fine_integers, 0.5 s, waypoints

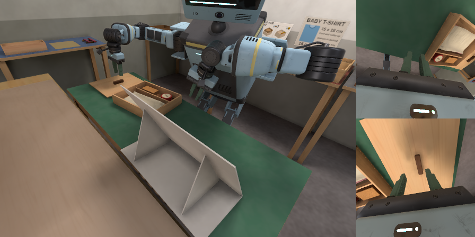R 375 -501 867, -1 0 -100, -15 -99 1, 50. L 408 59 921, -9 -33 -94, 15 -94 31, 20. Base. Camera 1010 393 1286, -67 -46 -58, -59 80 5
37521,-50136,86729,31275,-2411,-96,5009,40750,5903,92143,28057,1939,-1664,1951,0,0,0

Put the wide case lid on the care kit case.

37548,-51924,82089,31374,-1817,-39,5009,40751,5885,92132,28066,1957,-1661,1951,3,12,3
